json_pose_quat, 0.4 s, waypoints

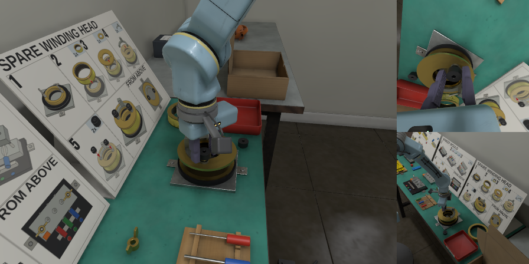R 434 -261 856, 0 0 -100, 71 70 0, 31. Camera 370 122 1171, 13 -82 -56, -99 -16 -1
{"arm": {"position": [0.434, -0.261, 0.856], "rotation": [0.001, -0.384, -0.923, -0.001], "gripper": 0.031}}

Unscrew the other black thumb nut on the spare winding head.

{"arm": {"position": [0.438, -0.273, 0.856], "rotation": [0.004, -0.749, -0.663, 0.001]}}
